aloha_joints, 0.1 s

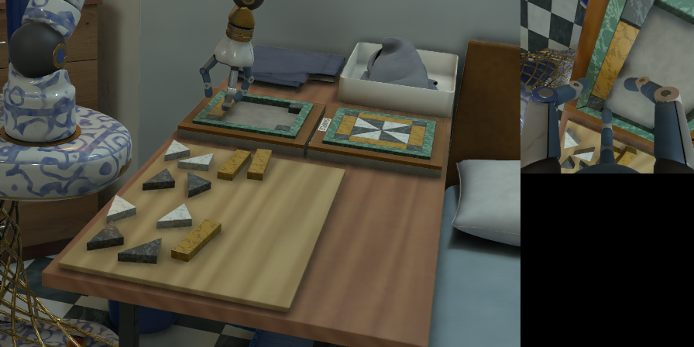R joints -80 38 -50 102 40 65 21, 353 327 72, -17 3 -99, 98 -13 -17, 58, tips 0 -38 146, 33 18 146, -32 18 147. Torso joints 466. Base. Camera 831 -1498 723, -19 90 -40, 97 23 7
[-1.394, 0.672, -0.866, 1.782, 0.695, 1.134, 0.369, 0.41, 0.000, -0.038, 0.146, 0.033, 0.018, 0.146, -0.032, 0.018, 0.147, 0.466, 0.000, 0.000, 0.000]

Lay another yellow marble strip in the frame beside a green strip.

[-1.398, 0.616, -0.982, 1.926, 0.723, 1.056, 0.407, 0.38, 0.000, -0.036, 0.146, 0.031, 0.018, 0.146, -0.029, 0.017, 0.146, 0.465, 0.000, 0.000, 0.000]
